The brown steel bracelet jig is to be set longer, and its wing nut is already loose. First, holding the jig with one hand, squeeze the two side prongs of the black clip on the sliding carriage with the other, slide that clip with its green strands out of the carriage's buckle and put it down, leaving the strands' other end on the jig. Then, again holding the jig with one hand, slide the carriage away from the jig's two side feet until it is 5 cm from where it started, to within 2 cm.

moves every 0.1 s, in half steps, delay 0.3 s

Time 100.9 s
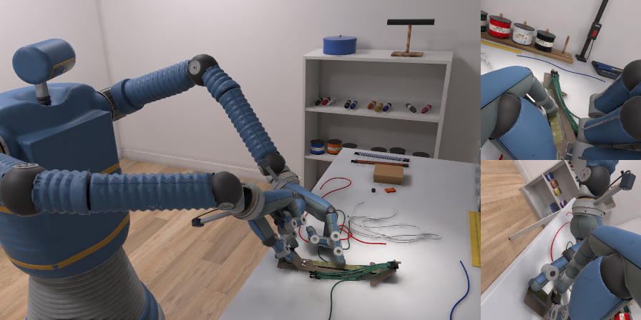C523 R527670494548588494533489594015t526546697i528602700m511571603r482569591e383600455 L542679498484565426403501522095t527509698i527346701m511430620r482435606e463573622

R474412462m500503506r500499505 L480476502502500493500
R463404444m500500504r500500503 L476478503504498491500
R455406430m500500504 L469490501504498491500
R448414421 L471500502504498491500
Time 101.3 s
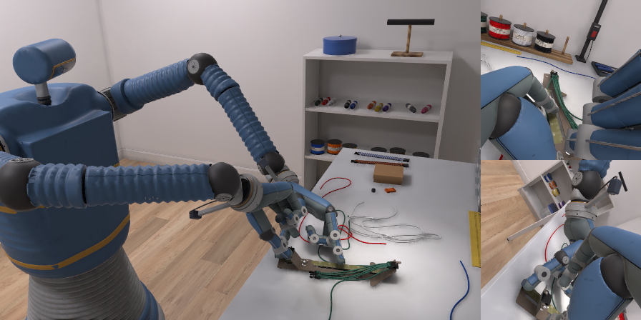C523 R525661491548587493533489594036t526532697i526618700m511570615r482564605e380594454 L542678498485566426402503522095t527509698i527346701m511430620r482435606e461570620

R454430426 L478506502504498493500
R461448438 L486508502502500493500
R474466462 L490508503503500495500
Re507512504
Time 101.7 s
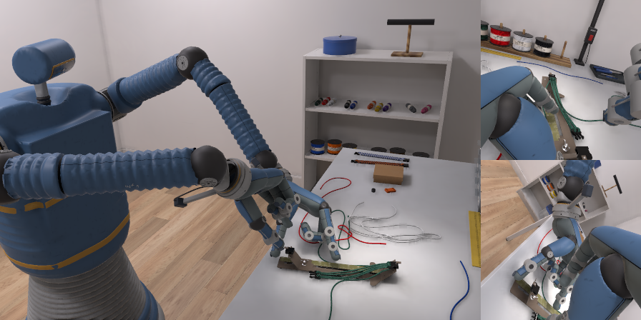C523 R519648480549587493533489594036t526532697i526618700m511569619r482565606e373588448 L538677499489568427402507521095t527509698i527346701m511430620r482435606e454564612

hold
hold
R499498502
hold
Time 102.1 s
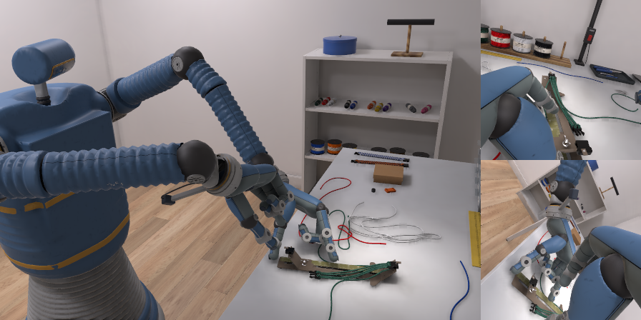C523 R516644475548587494533488594036t526532697i526618700m511569619r482565606e370587447 L537678499491569428403509521095t527509698i527346701m511430620r482435606e452564609

hold
hold
L499496502
R500498506
L499496504
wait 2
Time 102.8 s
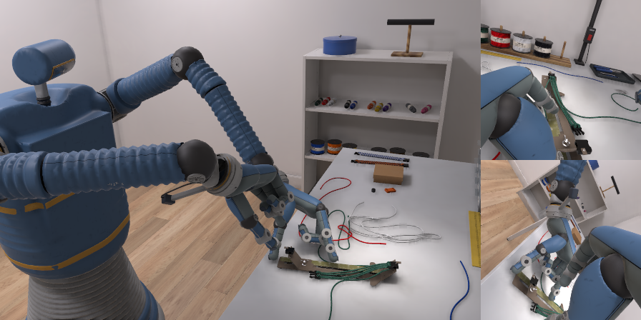C523 R516644475548588494533489594036t526532697i526618700m511569619r482565606e370588447 L537678499491569428403509521095t527509698i527346701m511430620r482435606e452564609

hold
hold
L502496499
L508494498e516524506
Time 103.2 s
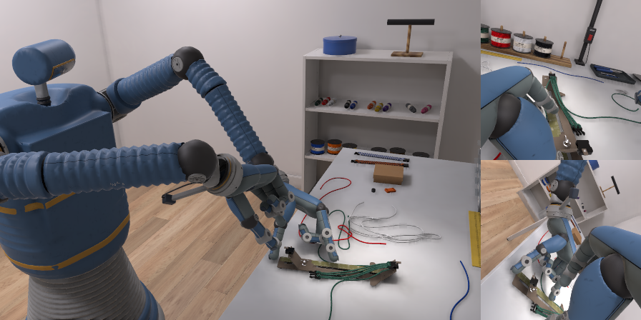C523 R516644475548588494533489594036t526532697i526618700m511569619r482565606e370588447 L538678499491569428403509521095t527509698i527346701m511430620r482435606e452564609

L515494496e523532508
L522494496e527536513
L526494495e531544512
L527496494
L528494496
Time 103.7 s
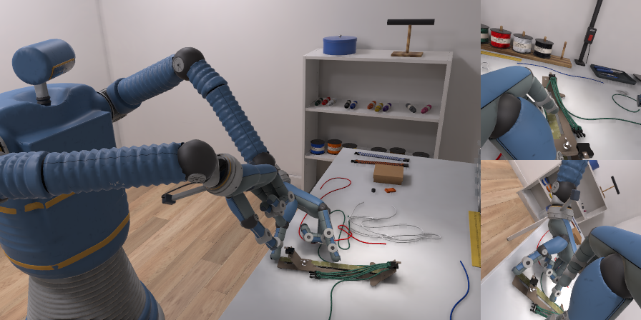C523 R516644475548588494533489594036t526532697i526618700m511569619r482565606e370588447 L540678498490569428403509521095t527509698i527346701m511430620r482435606e454565610

L526496497
hold
hold
hold
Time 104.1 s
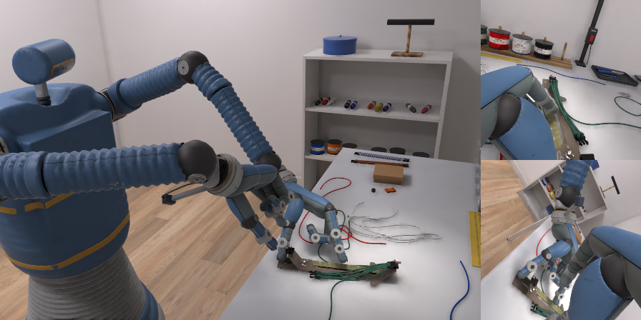C523 R516644475548588494533489594036t526532697i526618700m511569619r482565606e370588447 L544678497490569428403508522097t527511698i527346701m511430620r482435606e457569613

Lt500497501
Lt500496501
hold
Lt500496501
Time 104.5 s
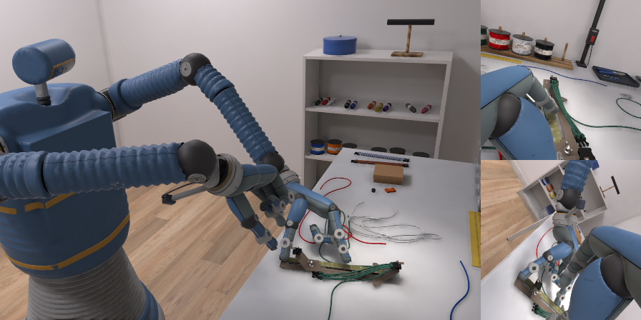C523 R516644475548588494533489594036t526532697i526618700m511569619r482565606e370588447 L546678497490569428403509521098t526512697i527346701m511430620r482435606e458570613

hold
hold
hold
Lt500497501
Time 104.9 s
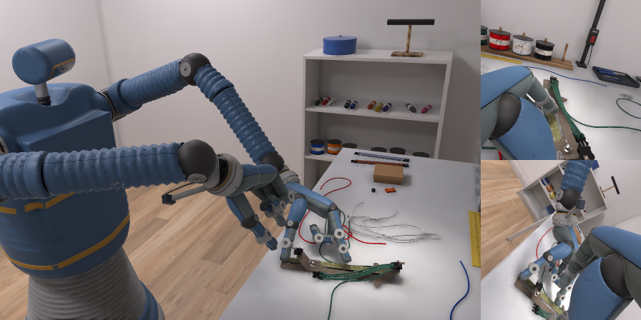C523 R516644475548588494533489594036t526532697i526618700m511569619r482565606e370588447 L546678497491569428403509521096t526510698i527346701m511430620r482435606e457570613

hold
Lt500496500
hold
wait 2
Lt500498501
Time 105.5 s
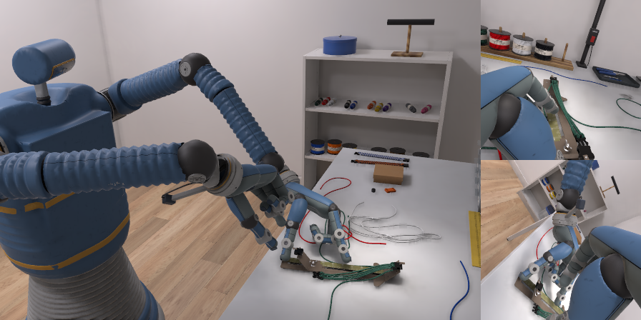C523 R516644475548588494533489594036t526532697i526618700m511569619r482565606e370588447 L545678497491569428403509521095t526509698i527346701m511430620r482435606e457570613

hold
Lt500499501
hold
hold
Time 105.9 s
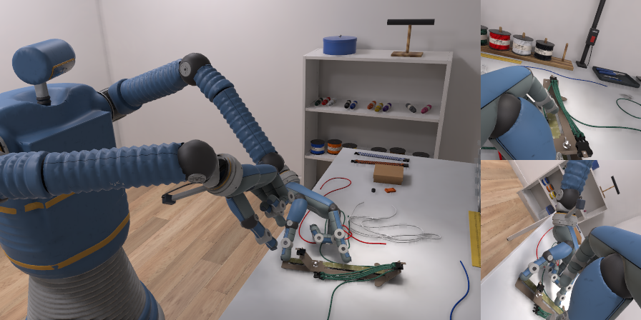C523 R516644475548588494533489594036t526532697i526618700m511569619r482565606e370588447 L546678497491569428403509521094t526508698i527346701m511430620r482435606e457570613

R510504514t500502500i500499500 L496496501
R524514524499502498500t500511500i501490500 Lt500500499
R546532543497502497500t500513500i501488500
R560548556t500512500i501488500 Lt500501499
R568560564496502495500t500501500i500498500
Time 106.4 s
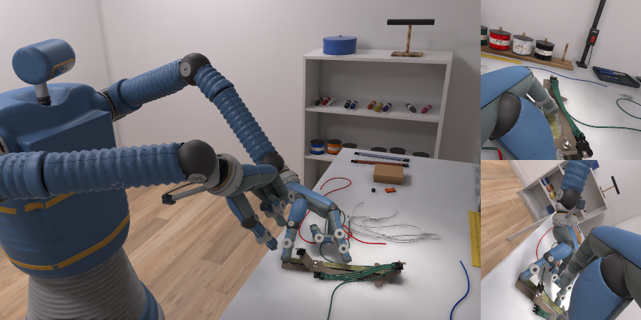C523 R516644475548588494533489594036t526532697i526618700m511569619r482565606e371588447 L546678497491569428403509521094t526508699i527346701m511430620r482435606e457570613

R567566566496502495500t501505499i501495499m500500497r500500497
R558570562496502493500t500498500i500499500m500501501r500500501 Lt500500501
R547564555496502493500t501503499i501495499m500500499r500500499
R533556542496500493500t501506499i501492498m500500496r500500496
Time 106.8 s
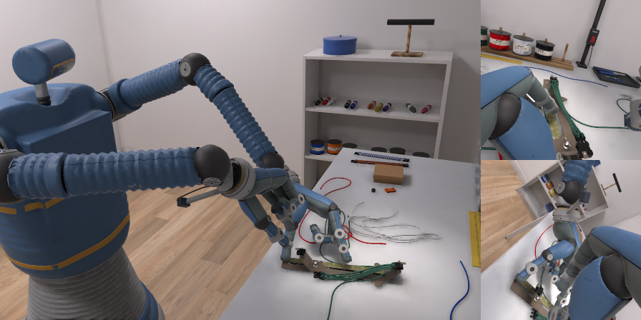C523 R525652483549587493533489594018t526544698i528606700m511570619r482565606e380592455 L546678497491569428403509521096t526510697i527346701m511430620r482435606e457570613

R522544533496500493500t500498501i500501500m500500501r500500501
R511528522t500501500i500499500m500500501r500500501
Rt499498501i499504501m500500504r500500503
Rt500502500i500499500m500500501r500500501
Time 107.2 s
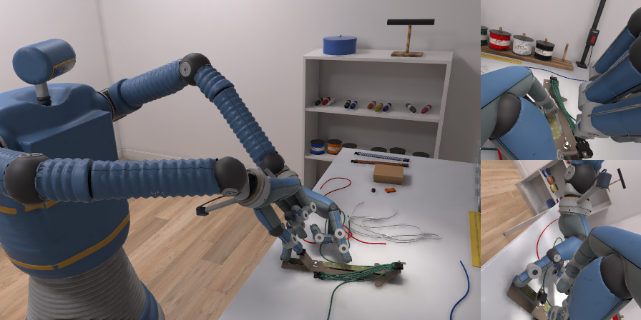C523 R533662491550586491534490594009t527549696i529599698m511570616r482565603e386596459 L546678497491569428403509521096t526510698i527346701m511430620r482435606e457570613

Rt500506499i500495499m500500496r500500496
Rt500501500i500501500m500501500r500500501
Rt500504500i500498500m500500499r500500498
Rt499496501i499504501m499500503r500500503
